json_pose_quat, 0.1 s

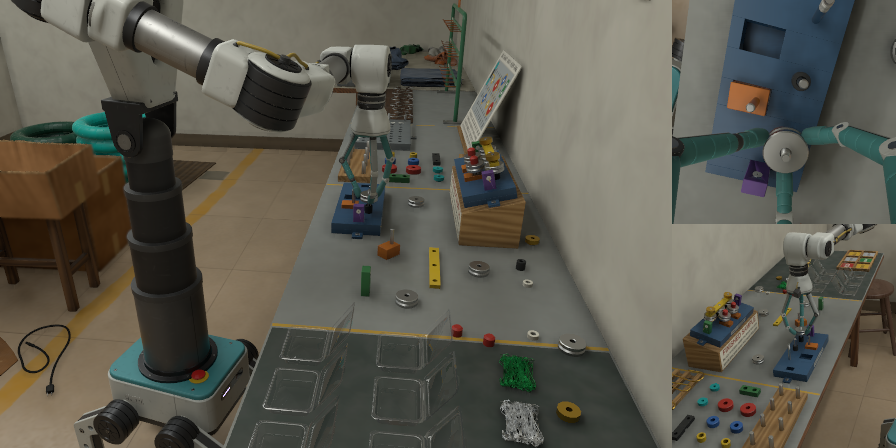R 441 189 70, 0 0 -100, 100 -8 0, 34, tips 0 -21 199, 20 13 199, -21 12 200. Base. Camera 740 -943 544, -29 86 -42, 95 32 0
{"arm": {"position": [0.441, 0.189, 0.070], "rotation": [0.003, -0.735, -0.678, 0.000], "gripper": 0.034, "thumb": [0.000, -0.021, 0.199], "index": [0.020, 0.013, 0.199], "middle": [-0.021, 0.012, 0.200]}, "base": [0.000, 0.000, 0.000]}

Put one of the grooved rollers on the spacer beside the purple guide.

{"arm": {"position": [0.440, 0.189, 0.056], "rotation": [0.003, -0.735, -0.678, -0.001], "gripper": 0.019, "thumb": [0.000, -0.005, 0.194], "index": [-0.005, 0.001, 0.189], "middle": [0.006, -0.002, 0.190]}}
